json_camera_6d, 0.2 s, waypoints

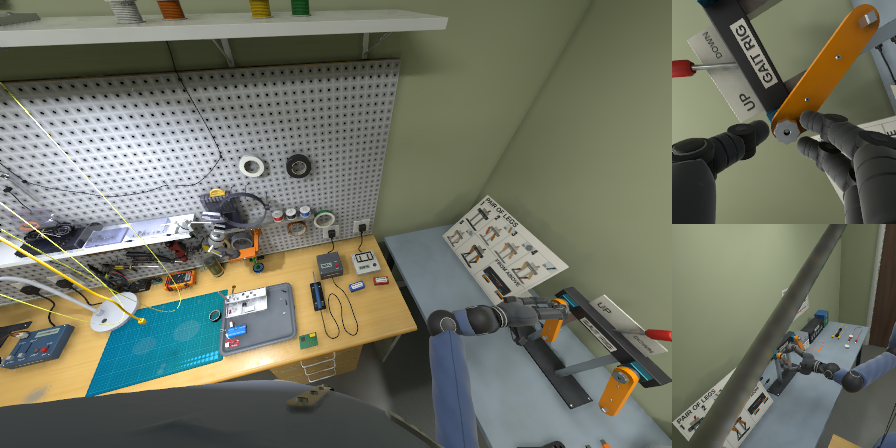R 665 256 691, 98 -9 16, -14 20 97, 30, tips 0 -27 177, 15 26 178, -15 25 178. Base. Camera 959, 0 -69 -73
{"arm": {"position": [0.665, 0.256, 0.691], "rotation": [0.119, 0.976, -0.184, -0.137, 0.199, 0.970], "gripper": 0.030, "thumb": [0.000, -0.027, 0.177], "index": [0.015, 0.026, 0.178], "middle": [-0.015, 0.025, 0.178]}, "base": [0.000, 0.000, 0.000]}

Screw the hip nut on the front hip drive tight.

{"arm": {"position": [0.665, 0.256, 0.692], "rotation": [0.118, 0.976, -0.184, -0.136, 0.199, 0.970], "gripper": 0.029, "thumb": [0.000, -0.025, 0.177], "index": [0.015, 0.023, 0.178], "middle": [-0.015, 0.023, 0.178]}, "base": [0.000, 0.000, 0.000]}
